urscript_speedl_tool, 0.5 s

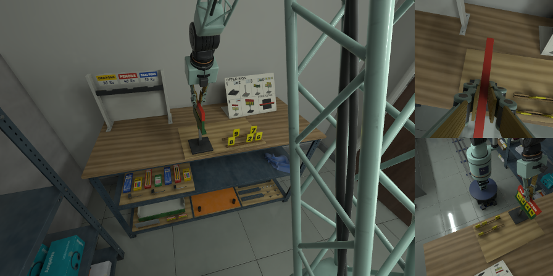R -48 400 783, -11 91 39, 96 0 27, 15. Base. Camera 710, 0 63 78, 100 0 0

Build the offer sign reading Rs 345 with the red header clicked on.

speedl(in_tool([-0.005, 0.000, 0.012, 0.00, 0.00, 0.00]), a=5)
rq_move(255)
set_base([0.000, 0.000, 0.000])
